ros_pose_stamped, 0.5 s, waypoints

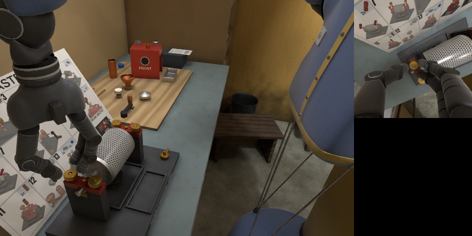R 677 373 959, 0 -1 -100, -60 -80 0, 21, tips 0 -22 177, 15 21 178, -15 21 178. Camera 420 673 1293, 13 -83 -55, -98 -18 3
pose: {position: {x: 0.6774, y: 0.3731, z: 0.9592}, orientation: {x: 0.949, y: -0.316, z: 0.002, w: 0.002}}
gripper: {position: 0.0207}
thumb: {thumb_x: 0.0000, thumb_y: -0.0225, thumb_z: 0.1765}
index: {index_x: 0.0152, index_y: 0.0208, index_z: 0.1778}
middle: {middle_x: -0.0152, middle_y: 0.0207, middle_z: 0.1780}

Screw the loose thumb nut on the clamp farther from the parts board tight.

pose: {position: {x: 0.6751, y: 0.3747, z: 0.9592}, orientation: {x: 0.995, y: 0.103, z: 0.002, w: 0.002}}
thumb: {thumb_x: 0.0000, thumb_y: -0.0230, thumb_z: 0.1770}
index: {index_x: 0.0152, index_y: 0.0217, index_z: 0.1779}
middle: {middle_x: -0.0152, middle_y: 0.0215, middle_z: 0.1784}
